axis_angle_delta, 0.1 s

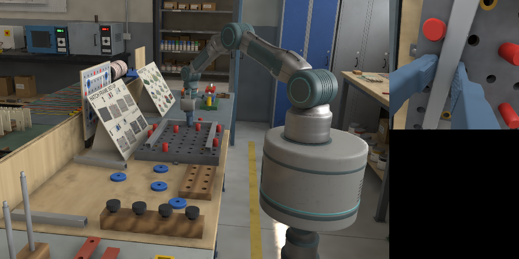R 646 -344 55, 0 0 -100, -30 95 0, 24. Base. Camera -126 1266 598, 40 -86 -31, -90 -43 2

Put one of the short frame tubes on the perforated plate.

position: 0.0 0.0 -0.3; rotation: 0.04 0.08 1.00 0.5; gripper: 3.4
base: 0.0 0.0 0.0
